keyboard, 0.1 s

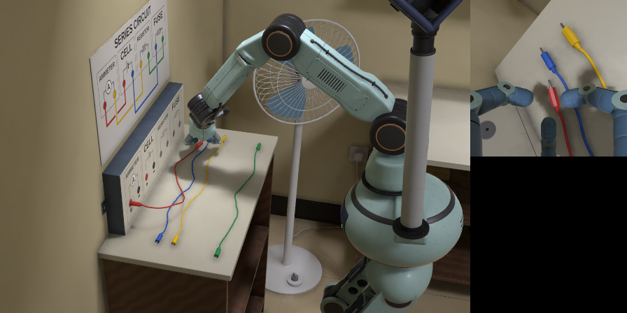R -86 1079 1808, -5 77 64, 9 64 -76, 34, tips 0 -27 132, 21 12 132, -20 12 133. Base. Camera 1122, 1 54 84, 100 -2 0

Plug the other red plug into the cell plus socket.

> f1 s1 k1 e3 x7 middle -1 1 -1
